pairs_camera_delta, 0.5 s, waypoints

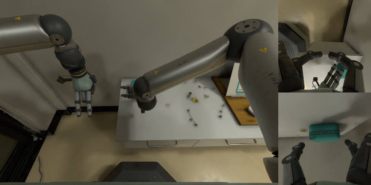R 8 -18 679, -9 -21 97, -99 10 -7, 113, tips 0 -67 145, 23 103 129, 0 65 147, -23 101 131. L -226 19 565, 0 63 78, 1 -78 63, 14, tips 0 19 129, 23 -102 130, 0 -13 130, -23 -102 130. Base. Head 0 50. Camera 579, 0 -64 -77

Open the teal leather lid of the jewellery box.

R: position x=-4 y=-7 z=+38 rotation rx=-0.1 ry=-0.6 rz=-0.4 grip=+1 thumb thumb_x=+0 thumb_y=+0 thumb_z=+0 index index_x=+0 index_y=+0 index_z=+0 middle middle_x=+0 middle_y=+0 middle_z=-1 ring ring_x=+0 ring_y=+3 ring_z=-2 | L: position x=+0 y=-1 z=+1 rotation rx=+0.1 ry=+0.1 rz=-0.3 thumb thumb_x=+0 thumb_y=-1 thumb_z=-1 index index_x=+0 index_y=-1 index_z=-2 middle middle_x=+0 middle_y=-2 middle_z=+0 ring ring_x=+0 ring_y=-1 ring_z=-2 | base forward=+0 left=+0 turn_left=+0.0 | head pan=-0.1 tilt=+0.0
